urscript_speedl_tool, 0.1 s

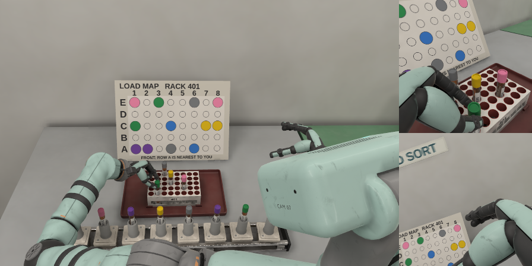R 211 491 604, -82 37 44, 41 -16 90, 81, tips 13 -10 103, 18 89 104, 3 90 105. L -101 780 724, 63 76 -15, -22 0 -98, 7, tips 12 -24 105, 13 -50 106, 5 -37 63. Camera 883, 3 62 78, 100 -5 0

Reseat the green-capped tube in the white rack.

speedl(in_tool([0.000, 0.000, 0.000, 0.00, 0.00, 0.00]), a=5) # right
rq_move(0) # right
set_thumb([0.000, 0.000, 0.000]) # right
set_index([0.000, 0.000, 0.000]) # right
set_middle([0.000, 0.000, 0.000]) # right
speedl(in_tool([0.000, 0.000, 0.000, 0.00, 0.00, 0.00]), a=5) # left
rq_move(255) # left
set_thumb([0.005, -0.038, -0.017]) # left
set_index([0.000, 0.046, -0.007]) # left
set_middle([0.000, 0.000, -0.020]) # left
